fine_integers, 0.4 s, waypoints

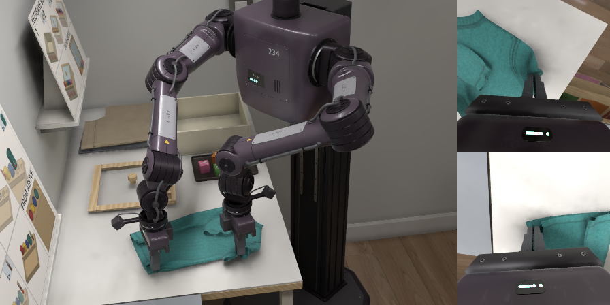R 594 32 24, 8 -2 -100, -39 -92 -1, 2. L 418 162 40, 1 0 -100, 40 92 1, 3. Base. Camera 1279 1072 1096, -58 -63 -52, -71 70 -5
59380,3189,2376,30708,-6305,1366,215,41790,16237,3951,6411,30692,96,313,0,0,0

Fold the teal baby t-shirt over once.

58973,2046,3273,31883,-6638,1584,447,40900,13922,5894,6367,30573,1219,48,5,20,-1
